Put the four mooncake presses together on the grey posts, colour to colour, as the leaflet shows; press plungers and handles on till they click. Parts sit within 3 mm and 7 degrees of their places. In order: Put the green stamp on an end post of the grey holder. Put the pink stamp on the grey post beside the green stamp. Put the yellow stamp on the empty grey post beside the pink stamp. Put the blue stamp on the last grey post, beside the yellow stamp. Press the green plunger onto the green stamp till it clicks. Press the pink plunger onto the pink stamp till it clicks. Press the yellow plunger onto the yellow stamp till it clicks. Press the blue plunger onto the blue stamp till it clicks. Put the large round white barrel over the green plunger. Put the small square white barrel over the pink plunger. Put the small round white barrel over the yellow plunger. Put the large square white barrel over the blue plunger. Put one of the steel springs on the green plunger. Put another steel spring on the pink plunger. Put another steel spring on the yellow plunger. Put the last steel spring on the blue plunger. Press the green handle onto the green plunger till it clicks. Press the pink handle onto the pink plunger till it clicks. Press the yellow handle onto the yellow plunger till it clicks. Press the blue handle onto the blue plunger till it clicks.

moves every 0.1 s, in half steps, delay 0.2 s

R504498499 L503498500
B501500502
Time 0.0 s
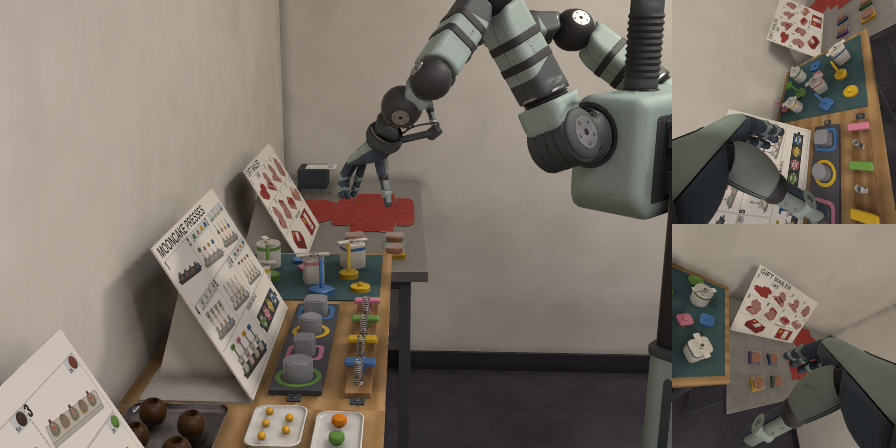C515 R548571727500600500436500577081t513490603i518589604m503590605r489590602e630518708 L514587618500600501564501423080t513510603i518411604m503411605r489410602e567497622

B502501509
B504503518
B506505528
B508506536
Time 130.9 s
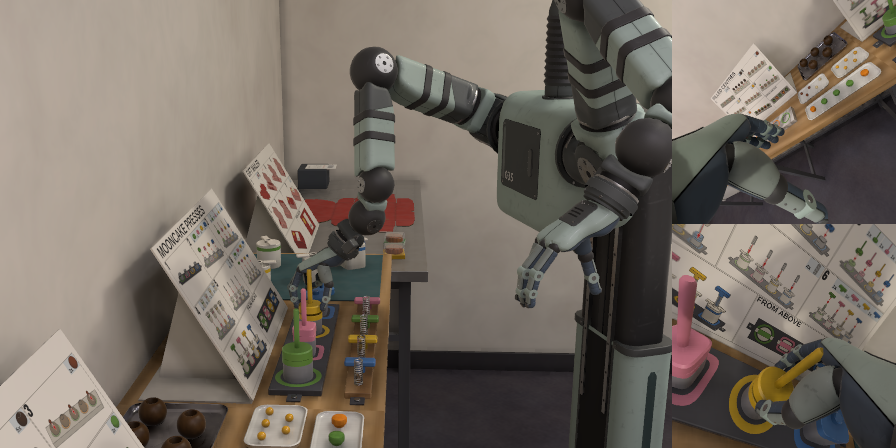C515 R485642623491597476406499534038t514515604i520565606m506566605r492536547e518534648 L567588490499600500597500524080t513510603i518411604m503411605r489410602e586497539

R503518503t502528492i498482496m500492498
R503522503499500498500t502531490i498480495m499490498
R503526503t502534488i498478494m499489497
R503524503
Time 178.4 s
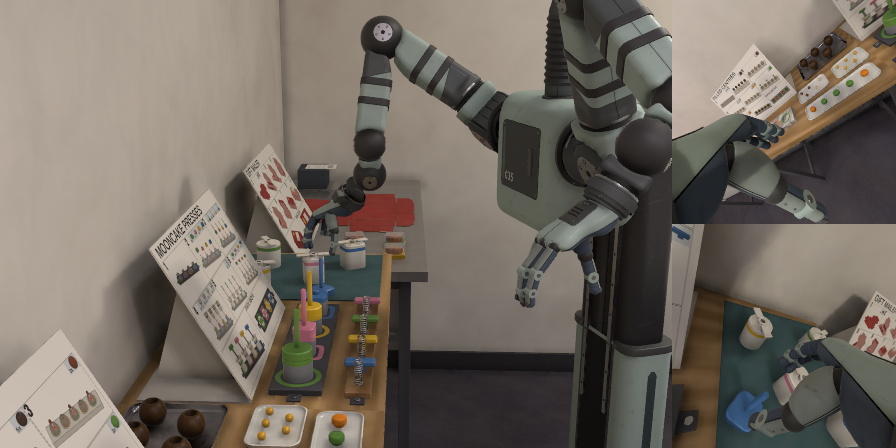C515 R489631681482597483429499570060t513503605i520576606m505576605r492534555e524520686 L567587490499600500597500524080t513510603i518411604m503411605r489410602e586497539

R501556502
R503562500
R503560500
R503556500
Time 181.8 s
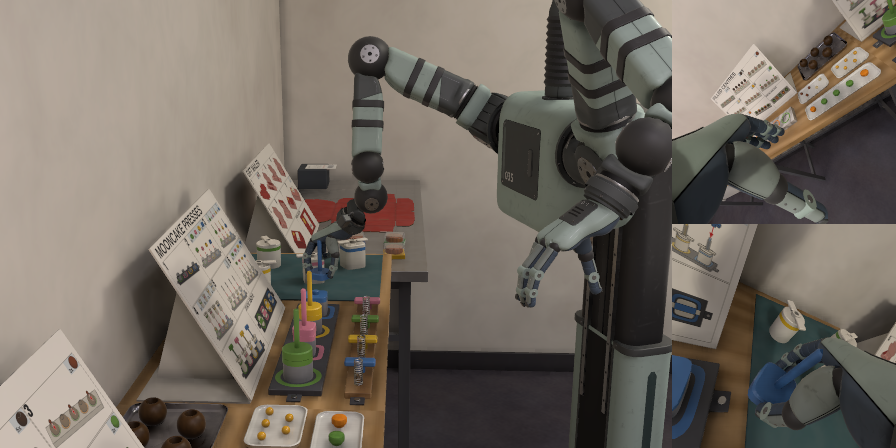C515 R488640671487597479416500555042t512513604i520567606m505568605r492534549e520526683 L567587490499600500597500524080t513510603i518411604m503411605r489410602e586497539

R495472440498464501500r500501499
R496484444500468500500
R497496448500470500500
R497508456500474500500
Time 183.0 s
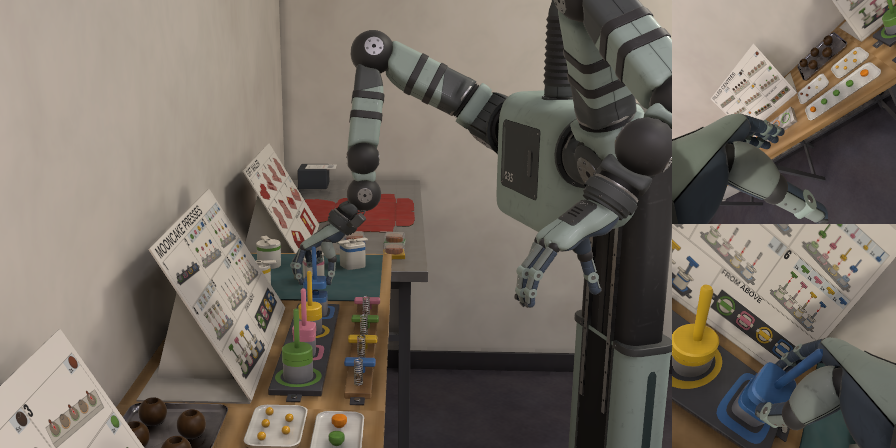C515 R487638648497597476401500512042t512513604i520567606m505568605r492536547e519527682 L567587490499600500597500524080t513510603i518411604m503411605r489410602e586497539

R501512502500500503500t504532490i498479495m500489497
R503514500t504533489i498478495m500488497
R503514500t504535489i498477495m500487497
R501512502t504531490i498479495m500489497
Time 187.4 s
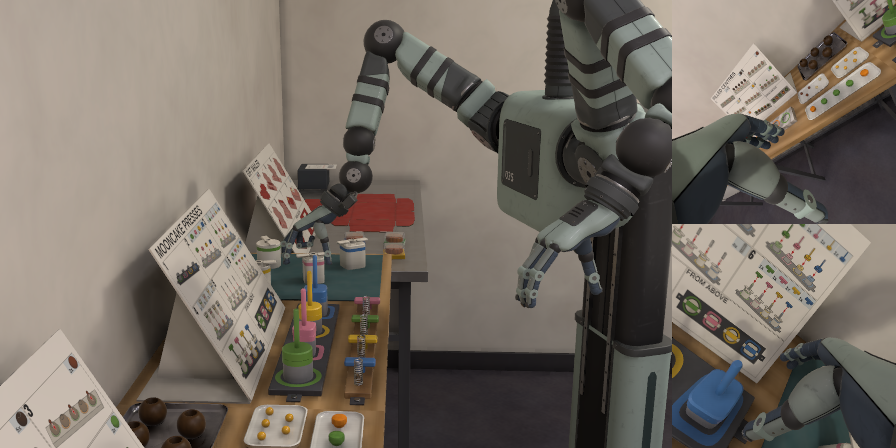C515 R480629665496597476401499512076t512495604i520584606m506583606r492534555e529522700 L567587490499600500597500524080t513510603i518411604m503411605r489410602e586497539

R466484603
R466490603500500500500
R466496603
R466502603500498500500
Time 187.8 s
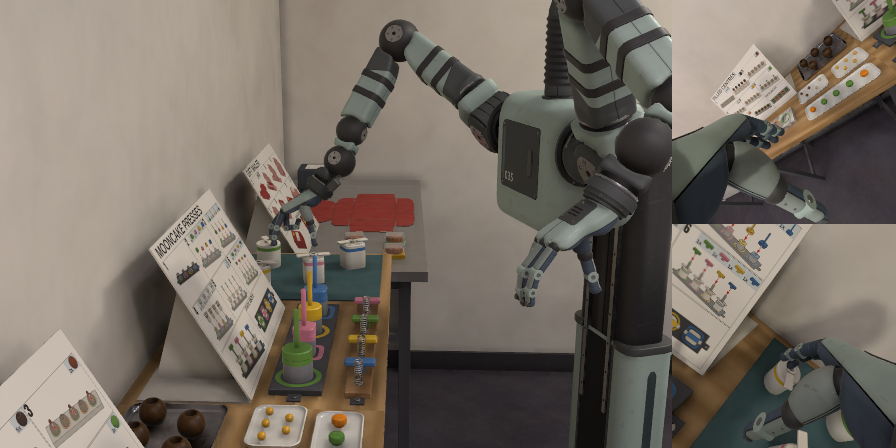C515 R473627687496597476401499511076t512495604i520584606m506583606r492534555e537523712 L567587490499600500597500524080t513510603i518411604m503411605r489410602e586497539

R464506604
R466510603
R466514603500500500500
R469518598
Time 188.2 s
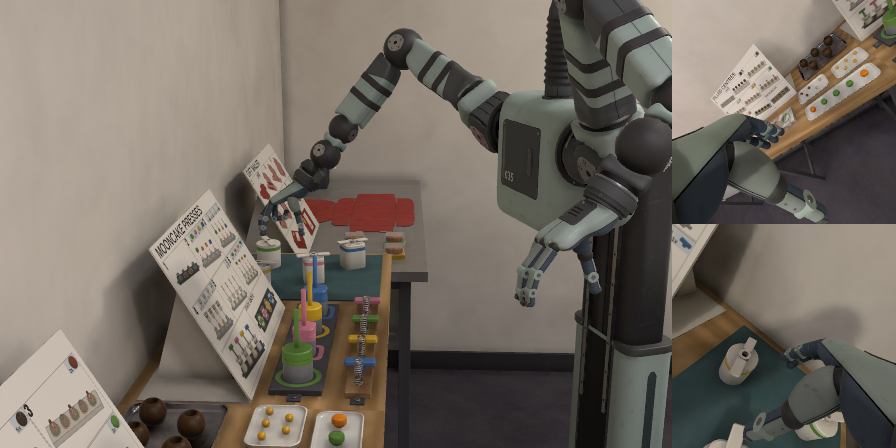C515 R465628708497597475401500510076t512495604i520584606m506583606r492534555e538529719 L567587490499600500597500524080t513510603i518411604m503411605r489410602e586497539

R471522591
R475522577
R481520562
R486514543
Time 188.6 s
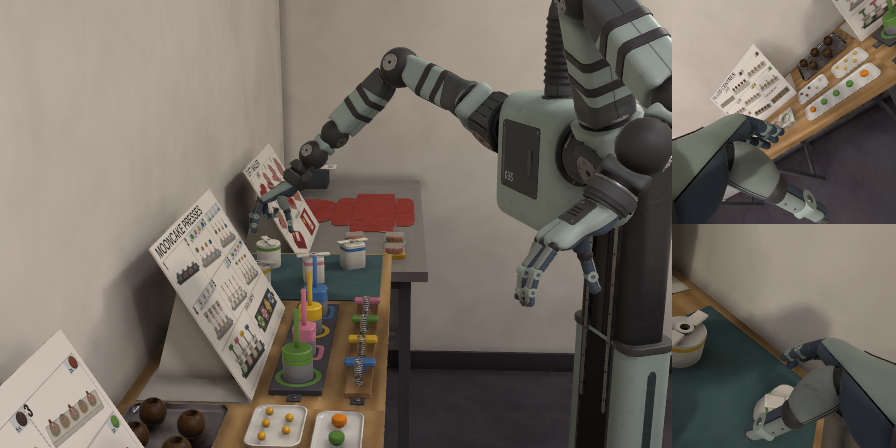C515 R458633727498597475400500510076t512495604i520584606m506583606r492534555e536541723 L567587490499600500597500524080t513510603i518411604m503411605r489410602e586497539

R490510529
R496504514500500500500
hold
hold
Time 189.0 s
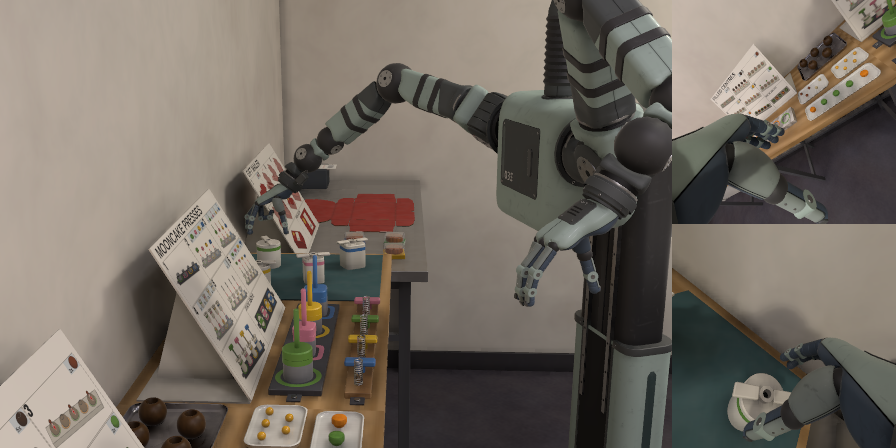C515 R456635734498597475401500510076t512495604i520584606m506583606r492534555e535547724 L567587490500600500597500524080t513510603i518411604m503411605r489410602e586497539

R503498497
hold
hold
R503498497
R505498496
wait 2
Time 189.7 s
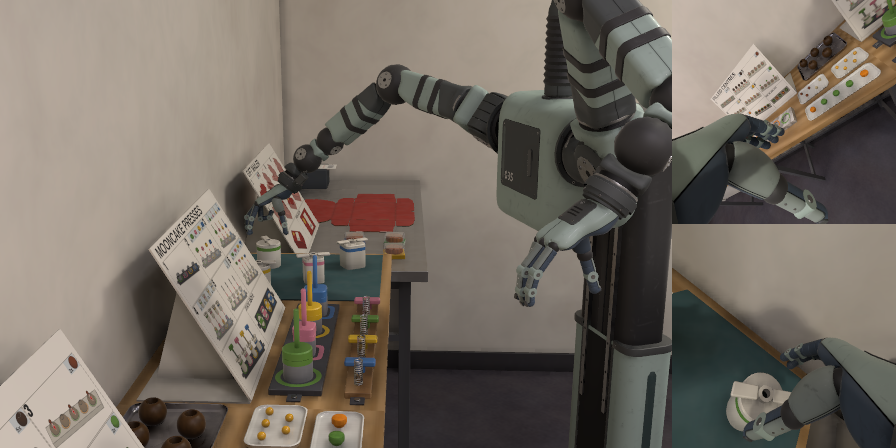C515 R456635734498597475401500510076t512495604i520584606m506583606r492534555e535547723 L567587490500600500597500524080t513510603i518411604m503411605r489410602e586497539

R503496500
hold
R503504500
R502514499501500502500
R502526499
R502532499
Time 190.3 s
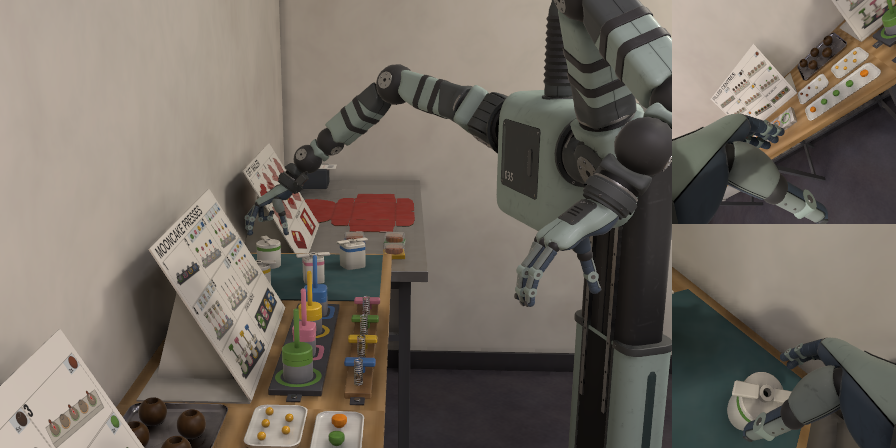C515 R456637734497597476401500510076t512495604i520584606m506583606r492534555e534548723 L567587490499600500597500524080t513510603i518411604m503411605r489410602e586497539

R503532500
R503524500
R504514499
hold
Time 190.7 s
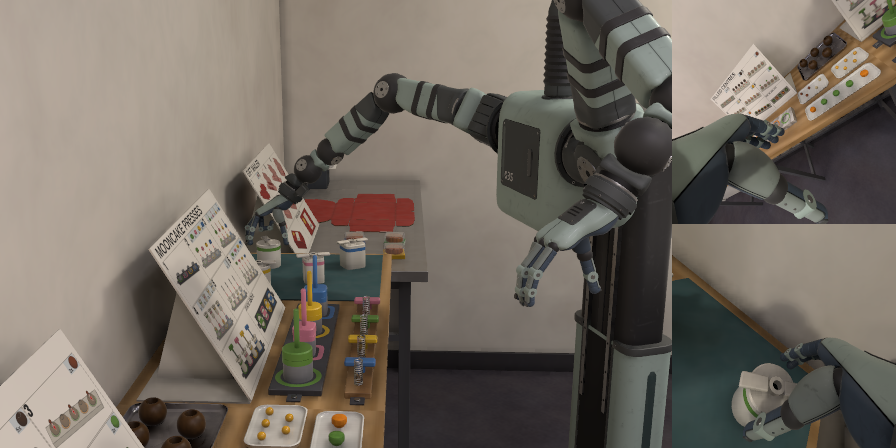C515 R456644734497597476401500510076t512495604i520584606m506583606r492534555e533553723 L567587490500600500597500524080t513510603i518411604m503411605r489410602e586497539

hold
Rt500502500m500499500
Rt500505500i500497500m500496500
hold
Rt500504500i500497500m500496500
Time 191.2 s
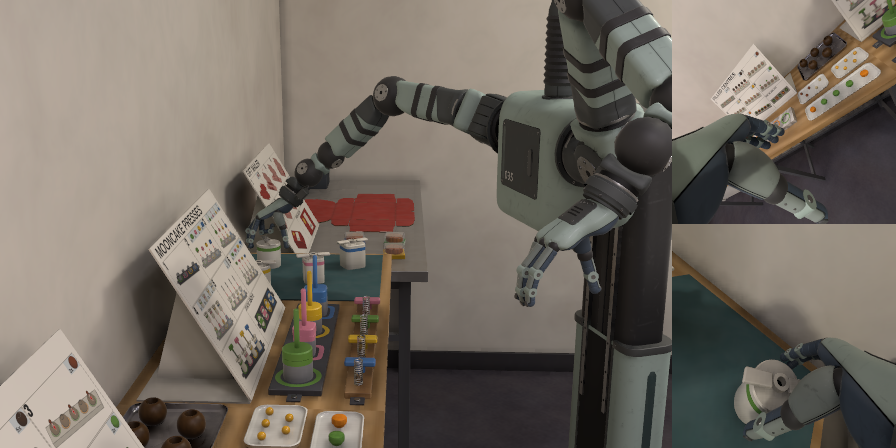C515 R456644734497597476401499510073t512497605i520583606m506582606r492534555e533554723 L567587490499600500597500524080t513510603i518411604m503411605r489410602e586497539

Rt500504500i500498500m500495500
Rt500505500i500497500
Rm500495500
Rt500504500i500498499m500495500
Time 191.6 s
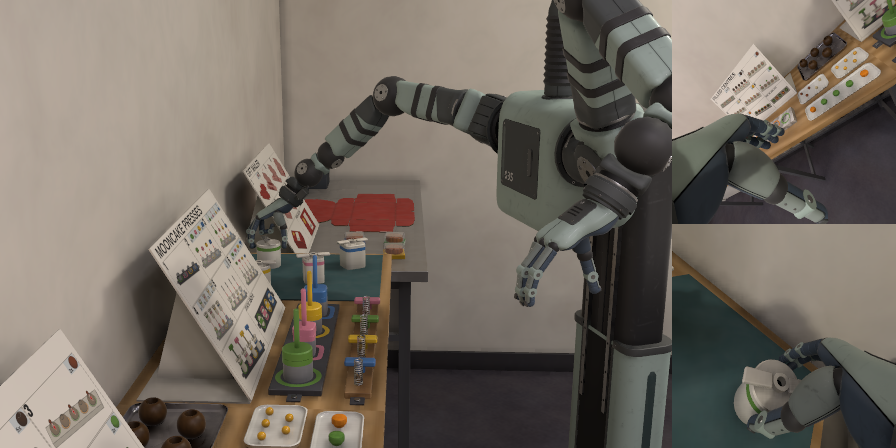C515 R456644734497597476401499510062t512502605i520579606m506576606r492534555e533554723 L567587490500600500597500524080t513510603i518411604m503411605r489410602e586497539

R502498499t500504500i500498499m500495500
Rt500504500i500497500m500495500
Rt500499500i500495500m500500499
Ri500495500
Ri500496500
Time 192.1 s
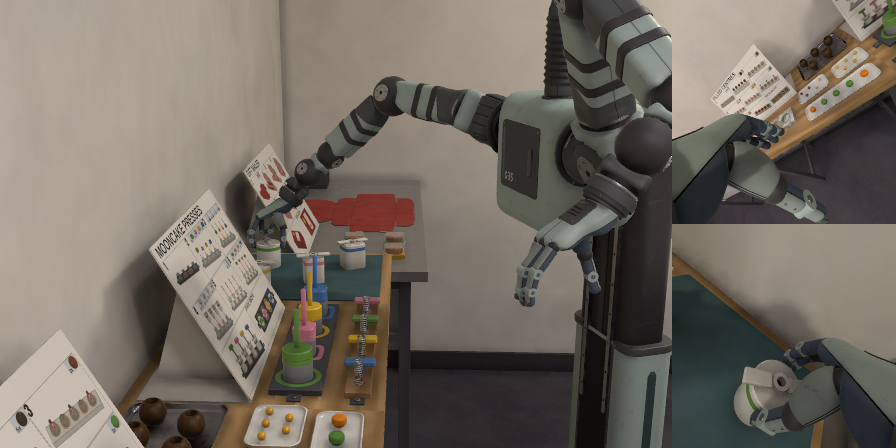C515 R456644734497597476401499510056t513505605i520575605m505572606r492534555e533554723 L567587490500600500597500524080t513510603i518411604m503411605r489410602e586497539

Ri500499500
Rt500507500i500497500m500497500
Rt501514500i499494500m500494500r500500498
Rt501519499i499491500m500491500
Rm500492499r500500498e508506509
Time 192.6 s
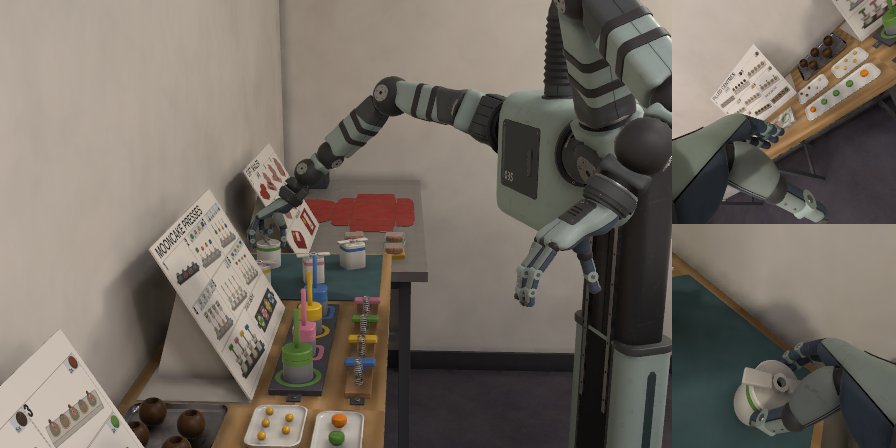C515 R456644734497597476401499510053t513506605i520571605m505572605r492534554e533554723 L567587490500600500597500524080t513510603i518411604m503411605r489410602e586497539

Rt501518498i499490499m500491498r500500498e519512520
R502498499500498500500r500500498e521514519
Rr500500498e521514516
Rr500500498
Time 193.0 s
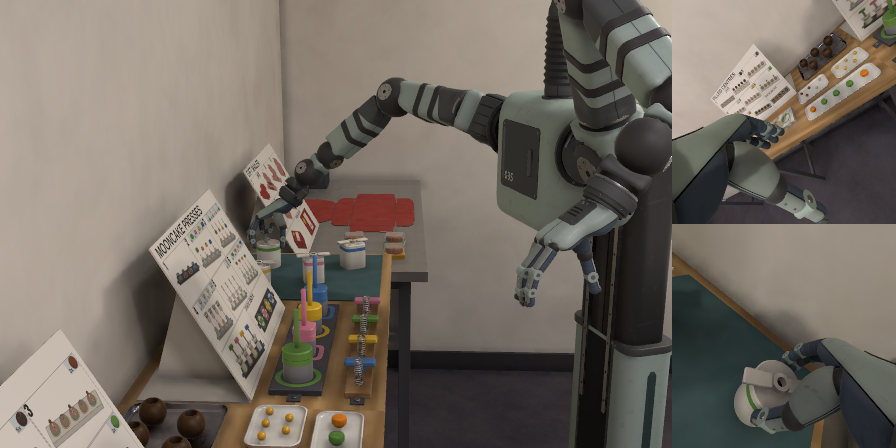C515 R456644734497597476400500510052t513506605i520570605m505571605r492534552e536555726 L567587490500600500597500524080t513510603i518411604m503411605r489410602e586497539

Re519514513
Rr500500498
Re516516513
R503494497r500501498
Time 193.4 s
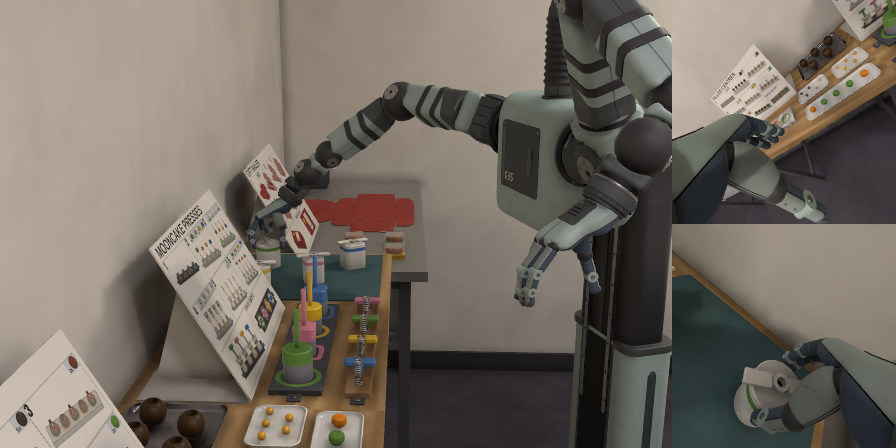C515 R456644734497597476400500509052t513506605i520570605m506571605r492534550e539558729 L567587490500600500597500524080t513510603i518411604m503411605r489410602e586497539

R503482495
R503464485
R506444467501504502500t500518498r500501499e531482519
R510434446
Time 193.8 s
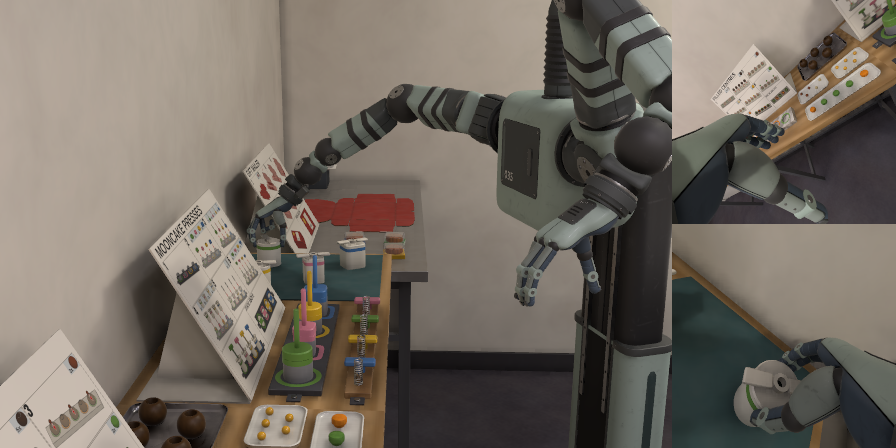C515 R456641733497597476400500509052t513506605i520570605m505571605r492535548e542558731 L567587490500600500597500524080t513510603i518411604m503411605r489410602e586497539

R515430423500506500500
R517436411500508500500
R517438401500508500500
R516442399499508498500
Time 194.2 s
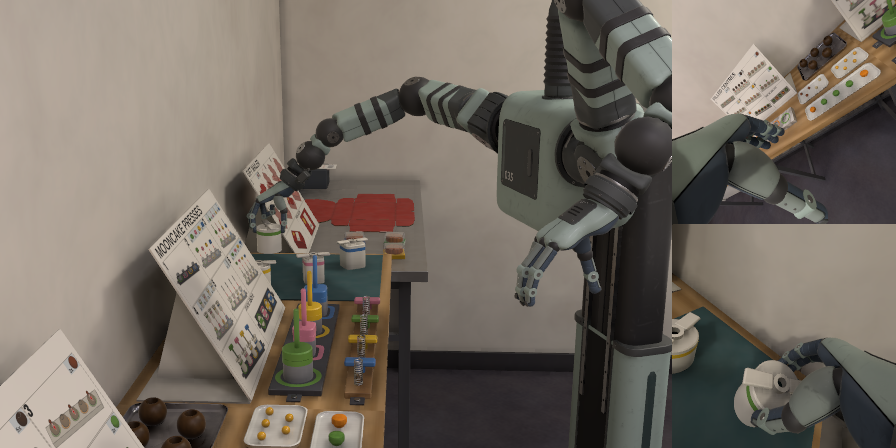C515 R458628719496597476401499514052t512506604i520570605m506571605r492536547e550555735 L567587490499600500597501524080t513510603i518411604m503411605r489410602e586497539

R517442401499508498500
R517444401500508500500
R519444400500508500500
R519444400500508500500
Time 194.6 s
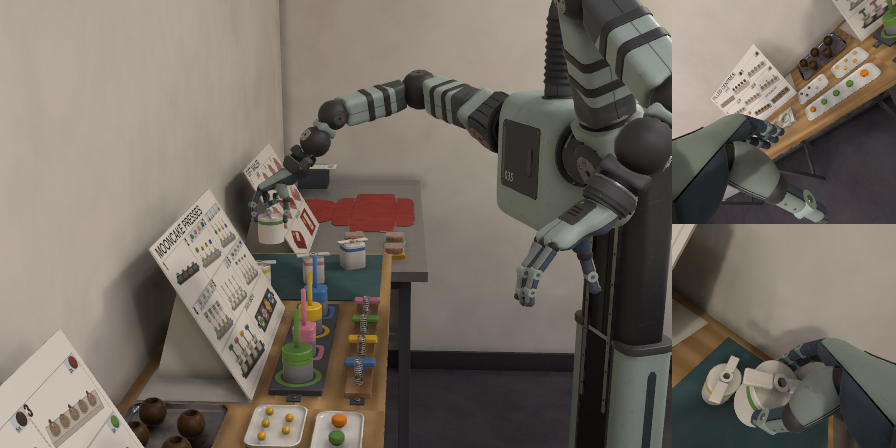C515 R461617698494597476402499520052t512506604i520570605m505571605r492536547e548550734 L567587490500600500597500524080t513510603i518411604m503411605r489410602e586497539

R519446400500508500500
R517448398499508498500e456440446
R519454394499508498500
R519462394499508498500
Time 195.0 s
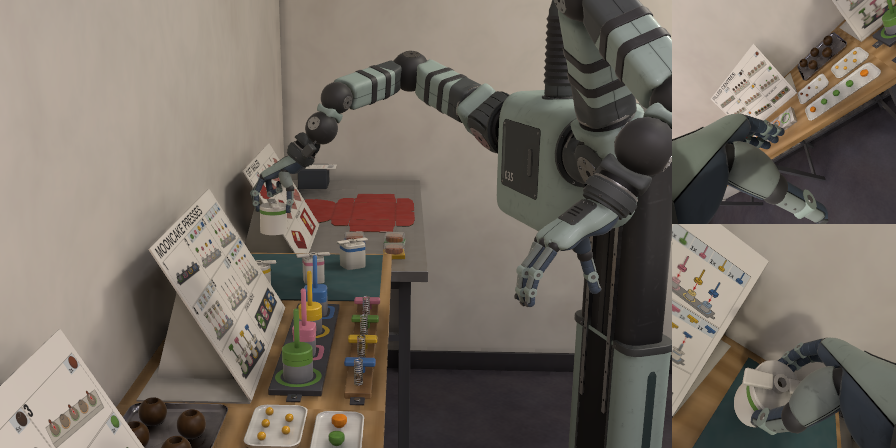C515 R465604674493597476404499526052t512506604i520570605m506571605r492536547e541537725 L567587490500600500597500524080t513510603i518411604m503411605r489410602e586497539

R519474391500510500500
R518486390500510500500t502518499
R520494388500510500500
R520496388500510500500
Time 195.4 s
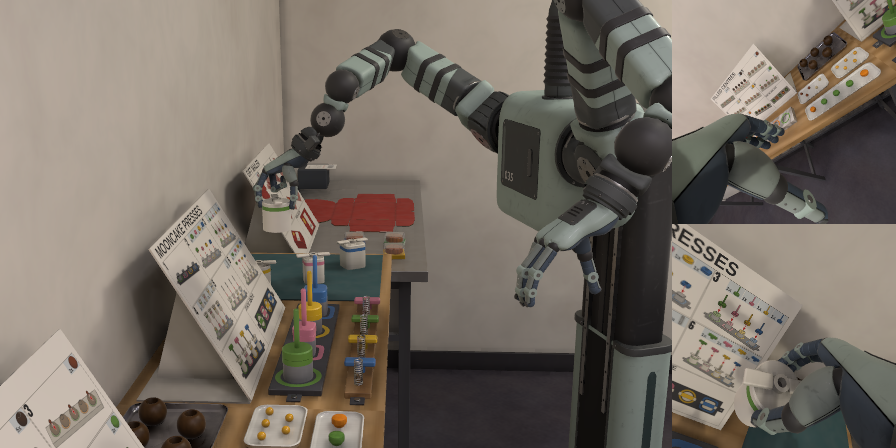C515 R468600654492597477405499532052t512506604i520570605m505571605r492536547e531525707 L567587490500600500597500524080t513510603i518411604m503411605r489410602e586497539

R520498388498510501500e463482383
R520500388497508500500
R518502390499508498500
R518504390500510500500
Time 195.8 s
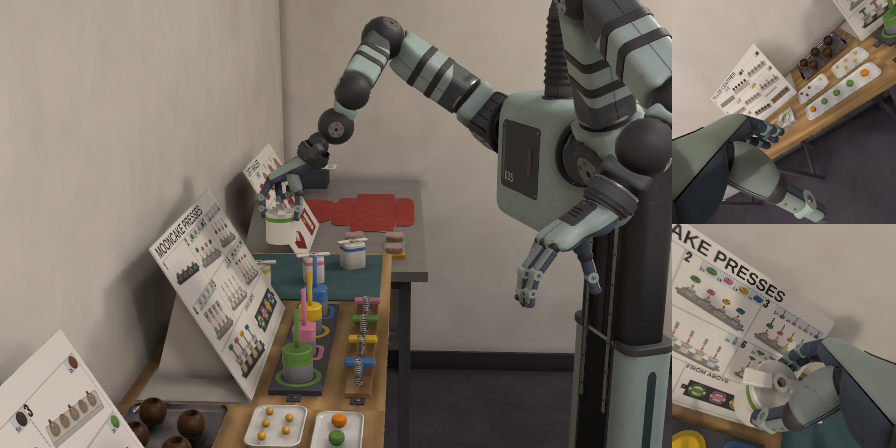C515 R472600628490597477408500539052t513506605i520570605m505571605r492536547e524520683 L567588490500600500597500524080t513510603i518411604m503411605r489410602e586497539

R520504388498510501500
R520504388498508501500e497522386
R519506391500508500500e501532388
R519508394500510500500e513536386
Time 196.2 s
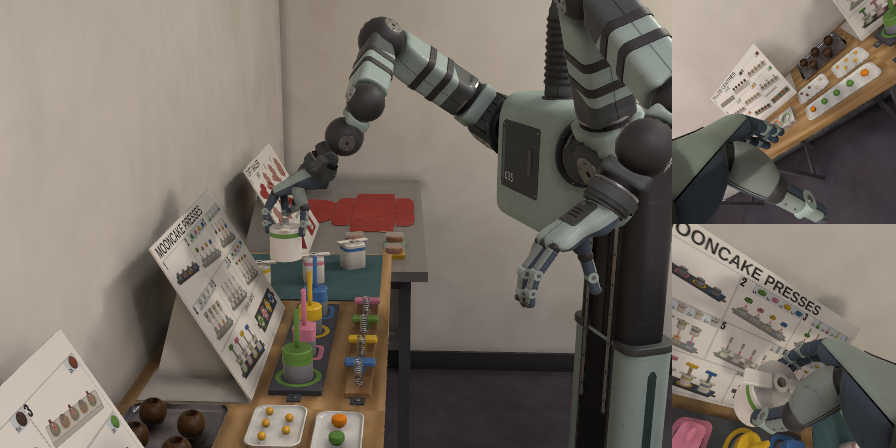C515 R476601607489597477410500544052t513506605i520570605m505571605r492536547e523521657 L567588490499600500597500524080t513510603i518411604m503411605r489410602e586497539

R518510395498510501500
R517512401498508501500
R517516416500506500500
R514520435501506502500
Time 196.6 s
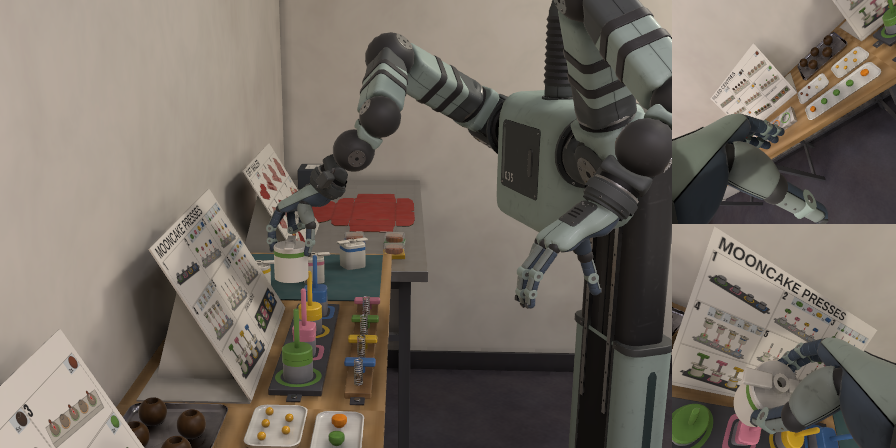C515 R479603584488597478414500550052t513506605i520570605m505571605r492536547e527528635 L567588490499600500597500524080t513510603i518411604m503411605r489410602e586497539

R509520457
R504514479498502501500e507530474
hold
hold
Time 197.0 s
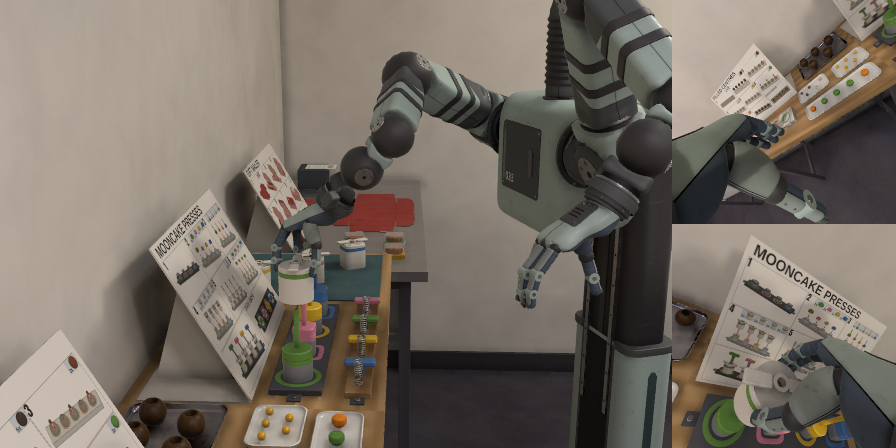C515 R481607573487597479415500553052t513506605i520570605m505571605r492536547e532535623 L567588490499600500597500524080t513510603i518411604m503411605r489410602e586497540

hold
hold
hold
hold
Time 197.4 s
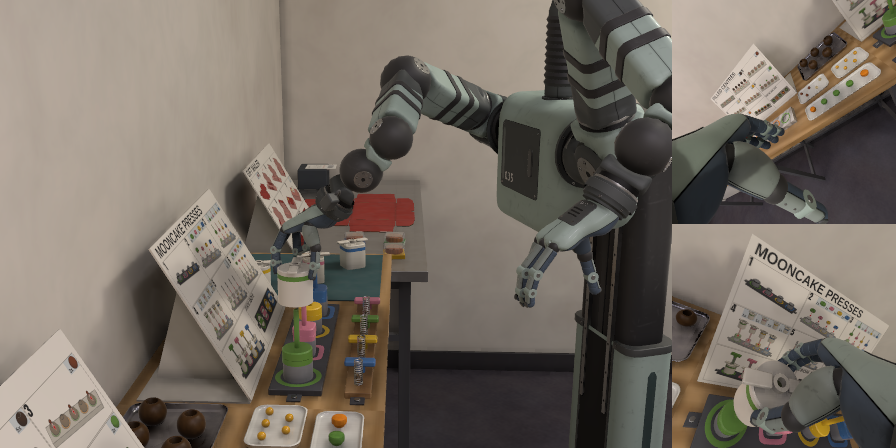C515 R481607574487597479415500553052t513506605i520570605m505571605r492536547e532536623 L567587490499600500597500524080t513510603i518411604m503411605r489410602e586497540

R501498504
R501498507
hold
hold
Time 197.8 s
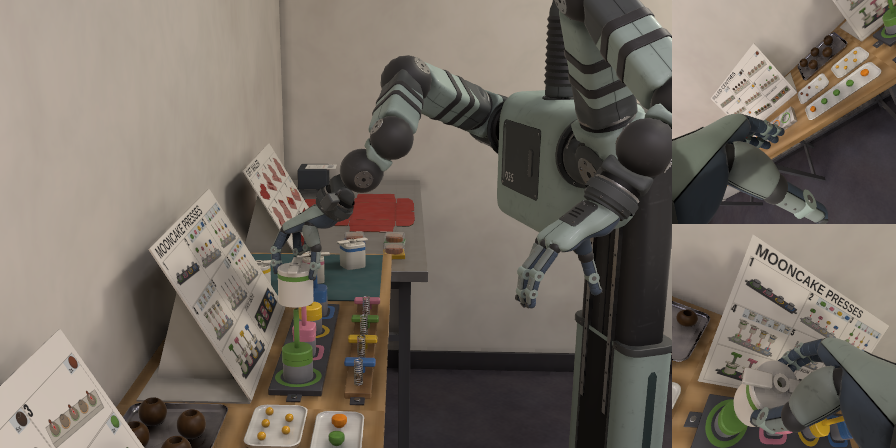C515 R481607574486597479415500553052t513506605i520570605m505571605r492536547e531536624 L567588490499600500597500524080t513510603i518411604m503411605r489410602e586497540

hold
R503514500502500499500
R502530499
R503546500e491540486
R503556503
